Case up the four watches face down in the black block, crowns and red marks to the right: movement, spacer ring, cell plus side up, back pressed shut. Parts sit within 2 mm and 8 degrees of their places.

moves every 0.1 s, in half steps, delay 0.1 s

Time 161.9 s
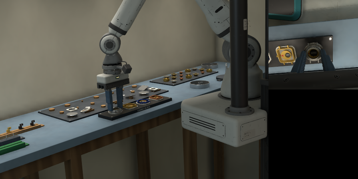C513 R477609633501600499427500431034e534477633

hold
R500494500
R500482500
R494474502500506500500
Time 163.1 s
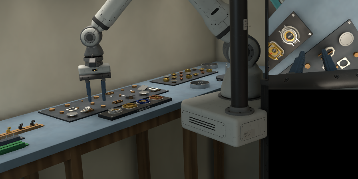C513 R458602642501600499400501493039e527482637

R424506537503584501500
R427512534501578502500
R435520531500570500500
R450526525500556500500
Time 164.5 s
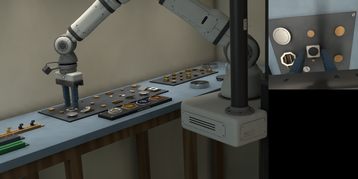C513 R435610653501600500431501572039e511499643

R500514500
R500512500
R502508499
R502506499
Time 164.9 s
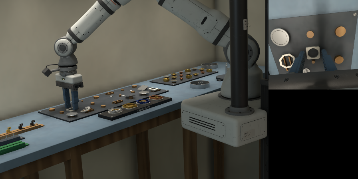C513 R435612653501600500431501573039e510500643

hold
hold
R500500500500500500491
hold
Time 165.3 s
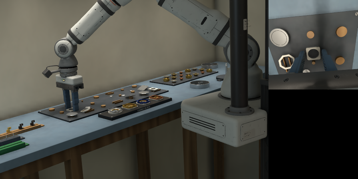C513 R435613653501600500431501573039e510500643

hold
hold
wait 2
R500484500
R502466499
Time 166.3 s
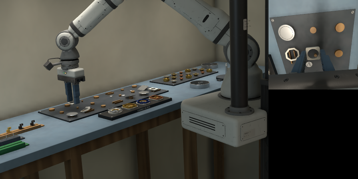C513 R438605653501600500431501573033e515494643

R621494482500498500500
R623498481
R623502481
R621506482
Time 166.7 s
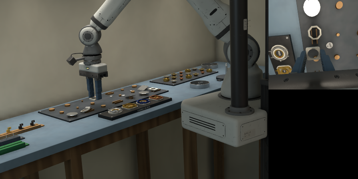C513 R461602649500600500431500572033e529481640

R611512484
R595514486499498498500
R567516490
R542514493
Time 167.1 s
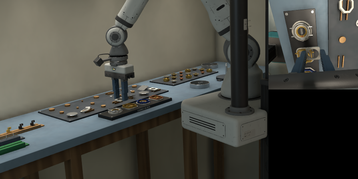C513 R484604645500600500431500572033e542473639

R520510497
R506506500
hold
hold
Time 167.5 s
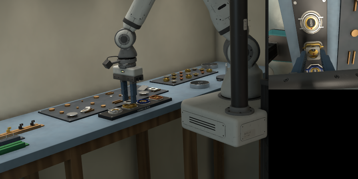C513 R489606644501600500430501572033e544472638

hold
R500504500
R499510498
R499510498
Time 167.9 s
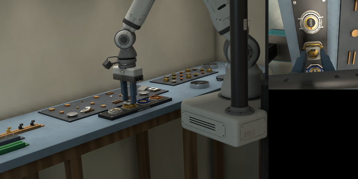C513 R489607645501600500430501572033e543472638

R500506500
R501504502
hold
hold
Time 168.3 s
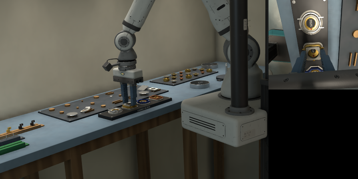C513 R489608645501600500430501572033e542473638

hold
R500500500500500500505
hold
hold
hold
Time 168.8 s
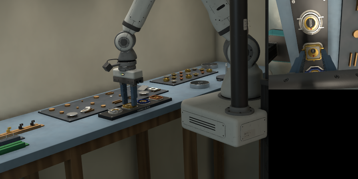C513 R489609645501600500430501572038e542473638

R500498500
R500488500
R497476499500498500500
R489472500499490498500
R476476498498476494504
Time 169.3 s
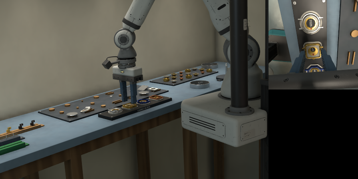C513 R489605644501600500429501571038e543472638

R452484499496452491500
R433490498494430485500
R422496497492420484500
R422500497488418485500
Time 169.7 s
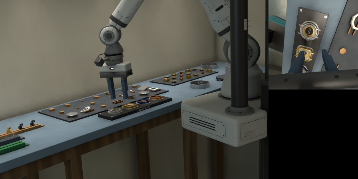C513 R478602644509600498409509540042e538475638

R422500497486420486500
R422500497484420485500
R422504497480420486500
R426508498478420487500
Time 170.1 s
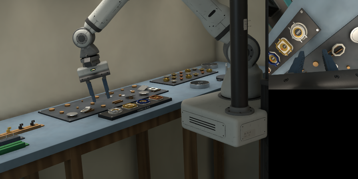C513 R462602644522597496404521483042e524485639

R435512497479428489500
R445518495481438490500
R464520496485456493500
R480520499490472495500
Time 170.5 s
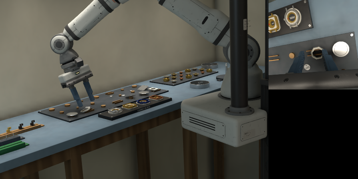C513 R449605643532595494425521437042e510499640

R494512500
R499508498498496501500
hold
hold
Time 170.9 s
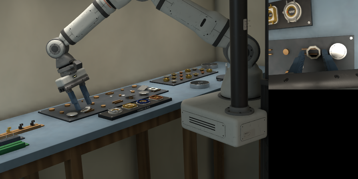C513 R448608643534594494431520430042e507503640

hold
R503506501
R504512500
R506514498
R504510499
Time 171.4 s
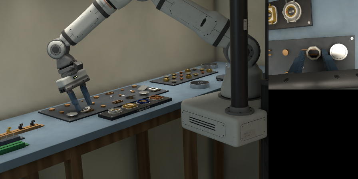C513 R448609643533594494431520430042e507503640

R504506499
hold
hold
hold
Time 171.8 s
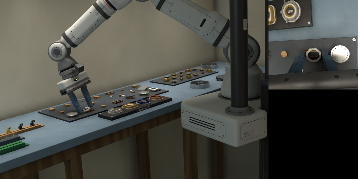C513 R449611643533594494431520430042e507503640

R500500500498500501492
hold
hold
hold
hold
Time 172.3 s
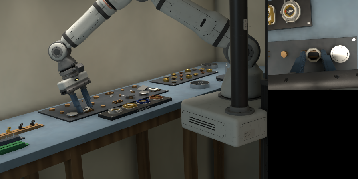C513 R449611643533594493431519430036e507503640

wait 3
R494484500
R493468503
R505460507501500502500
R528464511502500506500
R567474518502500512500
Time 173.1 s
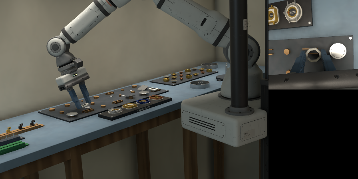C513 R448606643533594493431519430036e508501640

R602484526503500518500
R623494531504500522500
R626498529504500522500
R626502527505500519500
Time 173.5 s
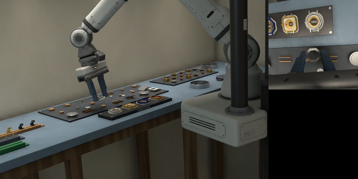C513 R466602648521598495429512431036e525485641

R626506527505500519500
R617510526504500518500
R600514522504500516500
R570516516502500510500
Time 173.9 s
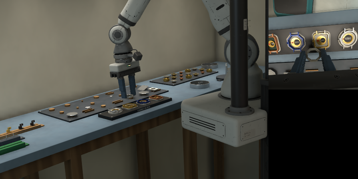C513 R492603653506600498428504431036e545472642

R544516509502500506500
R518510504
R507506502
hold
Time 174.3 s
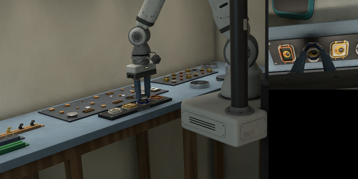C513 R502606656501600500428500431036e551469643

R500502500
hold
hold
R500504500499500503500
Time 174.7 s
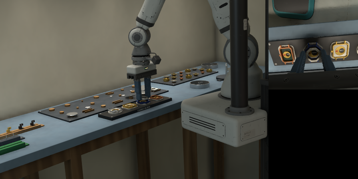C513 R502607656501600500428501431036e551469643

R500508500
R500508500
R498506501500498500500
R498504501
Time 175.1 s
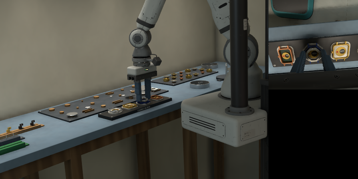C513 R502608656500600499428500431036e550470643

hold
R500500500501500502500
hold
hold
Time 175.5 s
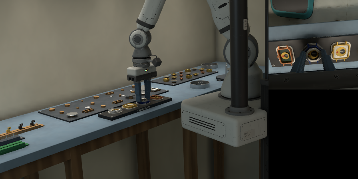C513 R502608656499600500428499430036e549470643

hold
R500500500500500500505
hold
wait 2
R500494500
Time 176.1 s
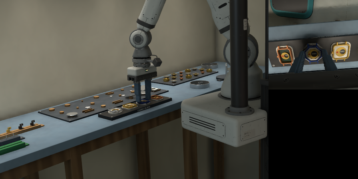C513 R502608656499600500428499430041e549470643

R500482500
R503472507
R507472523
R511478551499500498491
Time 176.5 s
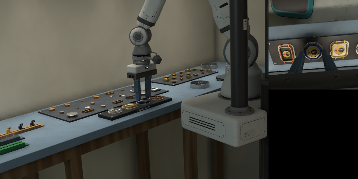C513 R502605656499600500428499430041e552469643

R517488585
R523494607
R524498615502498499500
R524500615
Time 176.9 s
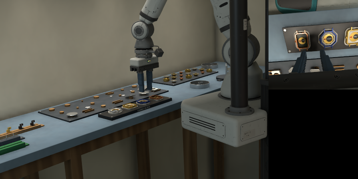C513 R505602671500600499428499430032e556468648

R525504617501498497500
R525510610
R520516599
R516520577502498499500
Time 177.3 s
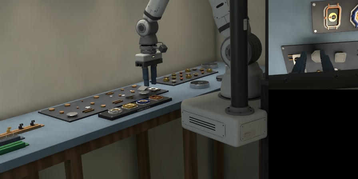C513 R510603694500600498429499429032e555471659

R510520554
R506516528
R502510510
R501504502
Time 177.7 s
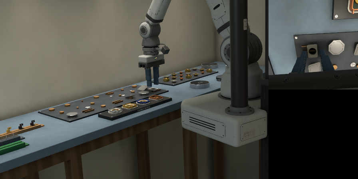C513 R513607706501600499430500429032e553474667

R500502500
hold
hold
hold
R500506500
